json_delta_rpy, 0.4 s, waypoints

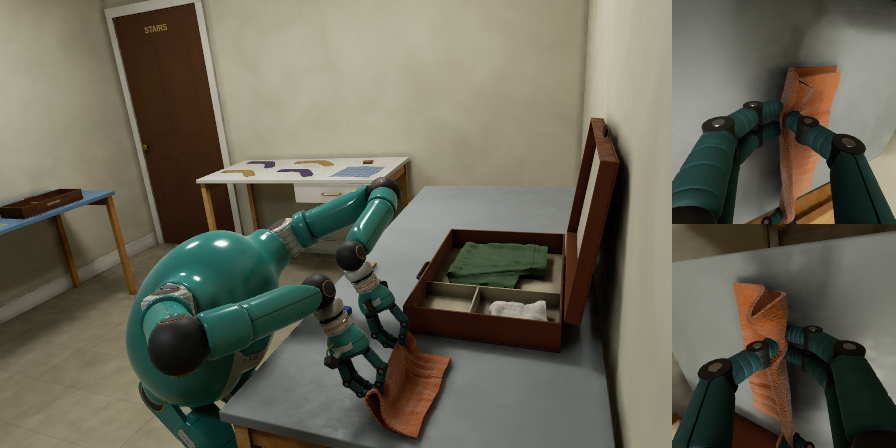R 532 -132 863, 43 3 -90, -90 -8 -43, 0, tips 0 -10 144, 12 6 144, -12 5 145. L 514 55 862, 43 3 -90, 90 6 43, 0, tips 0 9 146, 12 -9 146, -12 -9 145. Base. Camera 916 -888 1506, -47 82 -31, 88 46 -10

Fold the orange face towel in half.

{"right": {"position": {"x": -24.9, "y": -2.5, "z": -18.7}, "rotation": {"roll": -0.1, "pitch": -2.1, "yaw": 0.0}, "thumb": {"thumb_x": 0.0, "thumb_y": 30.2, "thumb_z": -19.4}, "index": {"index_x": 0.0, "index_y": -20.6, "index_z": -10.8}, "middle": {"middle_x": 0.0, "middle_y": -22.7, "middle_z": -13.1}}, "left": {"position": {"x": -25.1, "y": -2.1, "z": -18.5}, "rotation": {"roll": 0.2, "pitch": -2.1, "yaw": 0.0}, "thumb": {"thumb_x": 0.0, "thumb_y": -33.3, "thumb_z": -22.7}, "index": {"index_x": 0.0, "index_y": 25.8, "index_z": -14.1}, "middle": {"middle_x": 0.0, "middle_y": 23.9, "middle_z": -12.8}}}
